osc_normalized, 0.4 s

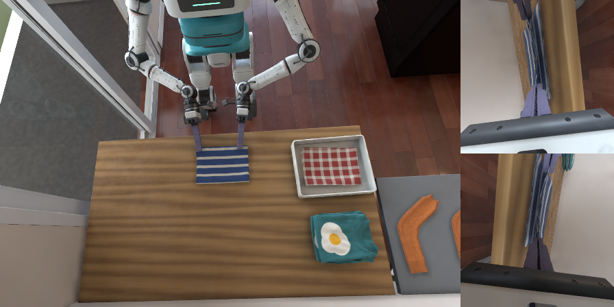R 575 -100 831, 93 10 -35, 35 -1 94, 3. L 578 86 832, 93 -14 -35, -35 1 -94, 3. Base. Camera 947 100 1899, -30 -5 -95, 4 100 -7

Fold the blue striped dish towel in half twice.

[-0.025, 0.002, -0.050, -0.006, 0.025, 0.000, 0.94, -0.024, -0.002, -0.046, -0.006, 0.029, 0.000, 0.94, 0.000, 0.000, 0.000]
